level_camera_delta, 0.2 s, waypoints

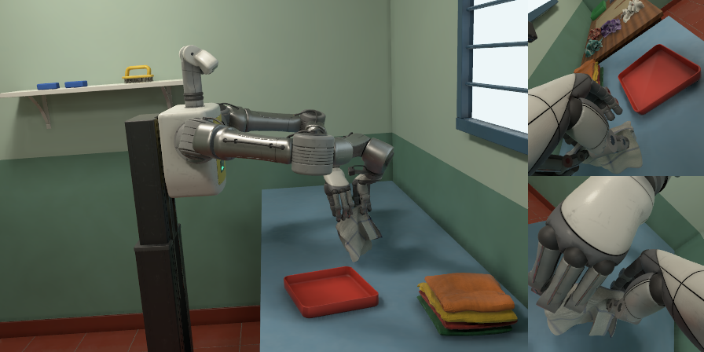R 285 502 1624, 0 100 2, -18 -2 98, 0, tips 18 45 133, 24 61 135, 7 61 134, -12 57 131. L 202 505 1605, 5 100 -1, -25 2 97, 37, tips 14 -25 135, 25 -79 136, 7 -77 135, -11 -76 132. Base. Camera 1482, -2 22 98, 100 7 0

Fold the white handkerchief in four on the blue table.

R503493528500501500500t500506498i500496498m500498499r500500500 L504493528500501500512t499507500i500496500m500493500r500491499 B500500500
